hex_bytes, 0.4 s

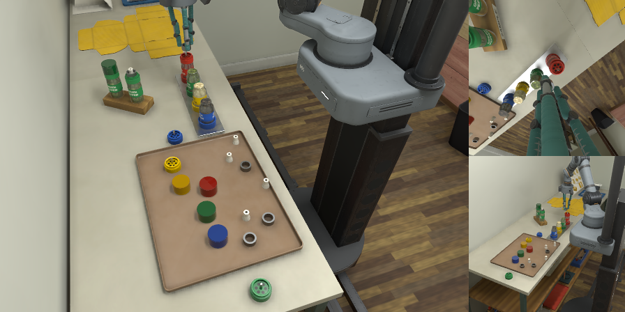R -163 587 1103, 1 100 -1, -31 1 95, 29. Base. Camera 766, 0 71 70, 100 0 0

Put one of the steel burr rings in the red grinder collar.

7DE9D58F0800800800FDE800800800
